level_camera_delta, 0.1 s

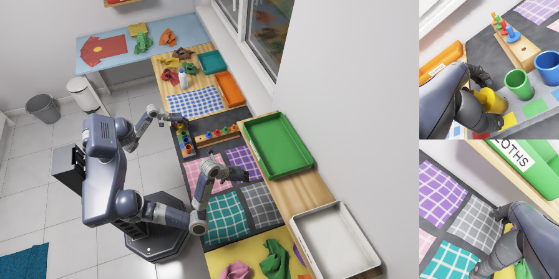R 54 1066 497, 0 100 0, 96 0 29, 96, tips 15 -12 123, 21 106 124, 4 106 125, -13 107 122, -28 104 102. L -262 1257 968, 17 98 -5, -94 15 -30, 61, tips 15 -9 124, 24 -84 125, 7 -85 125, -10 -40 66, -21 -39 60. Base. Camera 1338, -5 82 57, 100 6 0

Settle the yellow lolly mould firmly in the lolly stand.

R500500500500500500500 L500501500500500500492t500495500i500505500m500505500r500500500l500500500 B500500500
